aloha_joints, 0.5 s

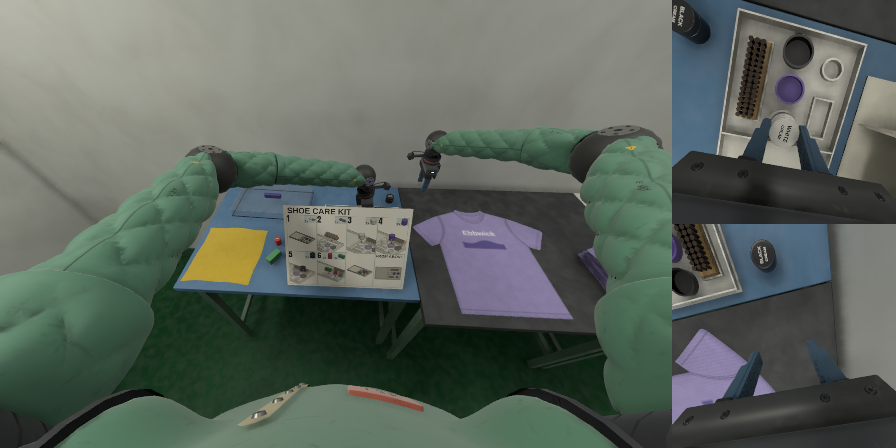R joints 88 37 -115 62 -79 65 -64, 970 -403 112, 0 0 -100, 100 -5 0, 63. L joints 79 11 -106 74 -90 58 -29, 827 -152 58, -1 -21 -98, -100 6 0, 36. Torso joints 817. Base. Head 0 48. Camera 148 -5 773, 66 0 -75, 0 -100 0
[1.376, 0.185, -1.858, 1.297, -1.575, 1.018, -0.515, 0.33, 1.532, 0.651, -2.016, 1.084, -1.371, 1.132, -1.120, 0.57, 0.817, 0.000, 0.000, 0.000, -0.002, 0.839]

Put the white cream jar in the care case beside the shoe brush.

[1.353, 0.176, -1.864, 1.267, -1.582, 1.003, -0.531, 0.00, 1.532, 0.650, -2.015, 1.083, -1.371, 1.133, -1.120, 0.57, 0.817, 0.000, 0.000, 0.000, -0.001, 0.838]
